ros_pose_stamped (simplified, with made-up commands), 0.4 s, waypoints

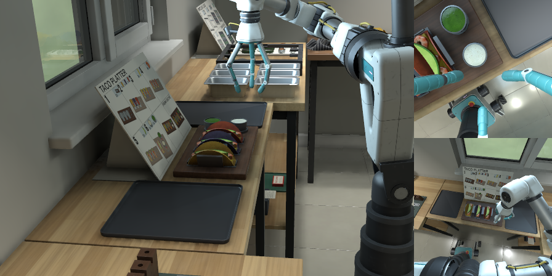R 353 -361 164, 1 0 -100, -92 -39 -1, 62, tips 0 -38 199, 33 19 200, -31 18 199. Camera 384 1229 614, 6 -93 -36, -100 -5 -4
pose: {position: {x: 0.3530, y: -0.3606, z: 0.1645}, orientation: {x: -0.832, y: 0.554, z: -0.004, w: 0.002}}
gripper: {position: 0.0617}
thumb: {thumb_x: 0.0000, thumb_y: -0.0385, thumb_z: 0.1994}
index: {index_x: 0.0325, index_y: 0.0188, index_z: 0.1996}
middle: {middle_x: -0.0310, middle_y: 0.0178, middle_z: 0.1993}

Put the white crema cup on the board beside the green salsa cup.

pose: {position: {x: 0.3508, y: -0.3607, z: 0.1668}, orientation: {x: -0.832, y: 0.554, z: -0.001, w: 0.000}}
gripper: {position: 0.0615}
index: {index_x: 0.0329, index_y: 0.0186, index_z: 0.1996}
middle: {middle_x: -0.0310, middle_y: 0.0179, middle_z: 0.1992}
